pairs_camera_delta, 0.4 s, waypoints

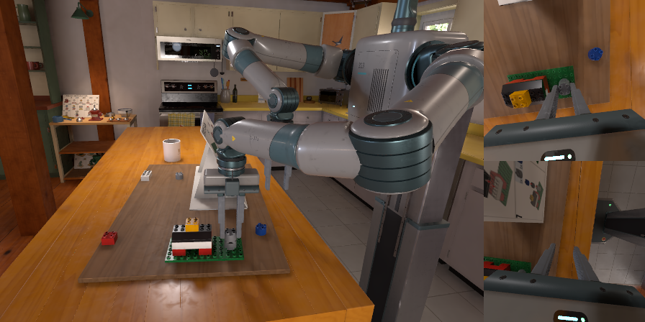R 107 75 880, -3 95 32, 100 0 10, 46. L -29 181 728, -3 95 32, 100 -1 10, 30. Base. Camera 1430, 3 -95 -32

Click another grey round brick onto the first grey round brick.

R: position x=+0 y=+0 z=+0 | L: position x=+0 y=+6 z=+2 grip=-10 | base forward=+0 left=+0 turn_left=+0.0
